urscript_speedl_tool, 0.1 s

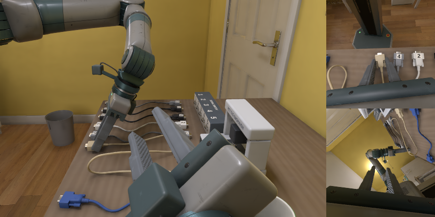R -17 148 271, -25 0 97, -68 71 -17, 36. L -187 356 574, -48 87 -8, -16 0 99, 31. Camera 373, 0 40 92, 100 0 0

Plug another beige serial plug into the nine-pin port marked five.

speedl(in_tool([0.000, 0.000, 0.000, 0.00, 0.00, 0.00]), a=5) # right
rq_move(184) # right
speedl(in_tool([0.059, -0.003, -0.108, 0.00, 0.00, 0.00]), a=5) # left
rq_move(253) # left
